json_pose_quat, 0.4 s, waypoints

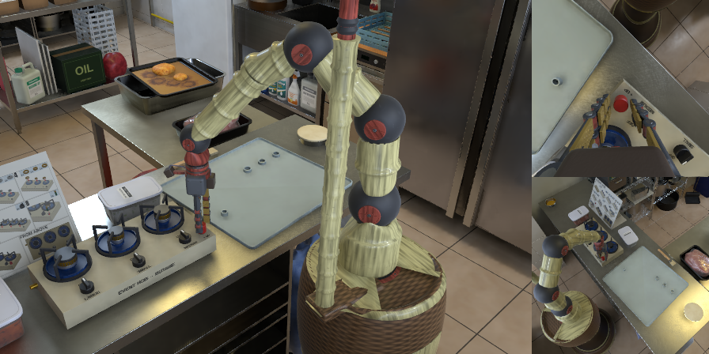R 428 292 989, 0 1 -100, -79 61 0, 40. Camera -733 832 1960, 70 -46 -54, -55 -84 1
{"arm": {"position": [0.428, 0.292, 0.989], "rotation": [0.002, -0.443, 0.897, 0.002], "gripper": 0.040}}

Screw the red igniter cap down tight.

{"arm": {"position": [0.428, 0.293, 0.991], "rotation": [0.004, -0.646, 0.764, 0.000]}}
